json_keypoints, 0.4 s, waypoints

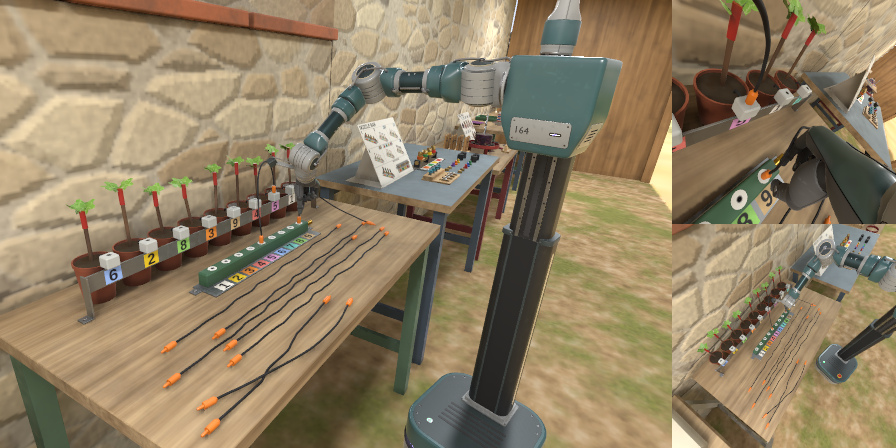R 280 -621 97, 2 -3 -100, -77 -64 0, 11, tips 15 28 124, 15 65 125, 6 43 74, -10 40 66, -21 39 59. Base. Camera 1140 342 558, -68 -63 -37, -70 72 6
{"arm": {"points": [277.4, -617.3, 217.3, 291.6, -610.9, 97.3, 268.1, -630.7, 97.4], "thumb": [15.1, 28.5, 124.2], "index": [15.1, 65.2, 125.3], "middle": [6.5, 43.2, 74.3], "ring": [-9.9, 40.5, 66.1], "little": [-21.5, 39.4, 59.1]}, "base": [0.0, 0.0, 0.000]}

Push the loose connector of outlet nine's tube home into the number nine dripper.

{"arm": {"points": [257.0, -587.2, 251.8, 246.6, -552.7, 136.3, 222.7, -571.4, 136.9], "thumb": [14.9, 28.2, 124.3], "index": [14.9, 64.4, 125.3], "middle": [6.4, 43.2, 74.4], "ring": [-9.9, 40.3, 65.6], "little": [-21.6, 39.4, 58.6]}}
